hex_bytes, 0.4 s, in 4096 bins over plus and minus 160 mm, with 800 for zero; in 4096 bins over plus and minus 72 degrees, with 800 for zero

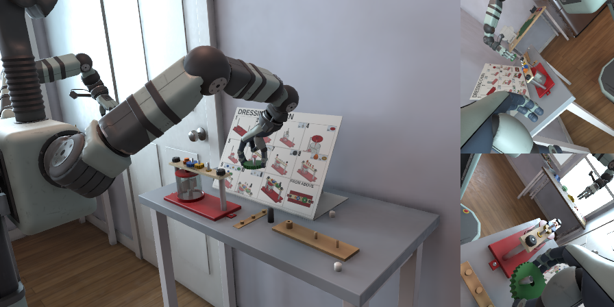R 44 306 966, 1 100 0, -80 0 60, 49, tips 13 10 104, 20 71 106, 5 72 105, -8 36 47. L -461 240 1335, 1 100 0, -81 1 59, 46, tips 13 -10 104, 20 -68 105, 5 -69 105, -8 -34 56. Base. Camera 469, -2 27 96, 100 7 0

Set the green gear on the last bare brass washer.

886BD16E48047FD59B9368008008008008008008008008008008008007FF8058028008008006D9800800800800800800800800800800800800800800800
